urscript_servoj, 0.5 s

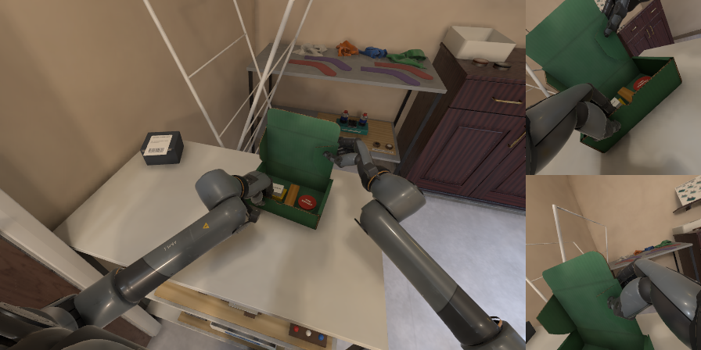R joints 25 33 -39 101 7 -20 96, 654 -1 979, 30 86 -40, 94 -19 29, 1, tips 16 41 120, 25 60 124, 6 58 123, -14 58 121. L joints 4 34 -27 124 14 -61 26, 539 148 854, 21 -7 -98, -93 30 -22, 0, tips 17 -42 123, 24 -56 125, 6 -54 124, -13 -51 121. Torso joints 626. Base. Head 17 45. Camera 125 22 1384, 68 21 -70, 29 -96 0
servoj([0.4418, 0.5674, -0.6821, 1.7669, 0.1243, -0.3521, 1.6686]) # right
rq_move(251) # right
set_thumb([0.016, 0.041, 0.120]) # right
set_index([0.025, 0.060, 0.124]) # right
set_middle([0.006, 0.058, 0.123]) # right
set_ring([-0.014, 0.058, 0.121]) # right
servoj([0.0629, 0.6020, -0.4728, 2.1583, 0.2371, -1.0653, 0.4586]) # left
rq_move(255) # left
set_thumb([0.017, -0.042, 0.123]) # left
set_index([0.024, -0.056, 0.125]) # left
set_middle([0.006, -0.054, 0.124]) # left
set_ring([-0.013, -0.051, 0.121]) # left
set_torso([0.626])
set_base([0.000, 0.000, 0.0000])
set_head([0.2988, 0.7817])

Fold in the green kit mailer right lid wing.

servoj([0.4482, 0.5380, -0.6752, 1.7466, 0.1496, -0.3669, 1.6326]) # right
rq_move(254) # right
set_thumb([0.018, 0.051, 0.117]) # right
set_index([0.024, 0.049, 0.120]) # right
set_middle([0.006, 0.055, 0.122]) # right
set_ring([-0.013, 0.056, 0.121]) # right
servoj([0.0573, 0.5977, -0.4820, 2.1320, 0.2415, -1.0533, 0.4556]) # left
set_thumb([0.020, -0.066, 0.112]) # left
set_index([0.023, -0.037, 0.117]) # left
set_middle([0.006, -0.048, 0.121]) # left
set_ring([-0.013, -0.046, 0.119]) # left
set_base([0.000, 0.000, 0.0005])
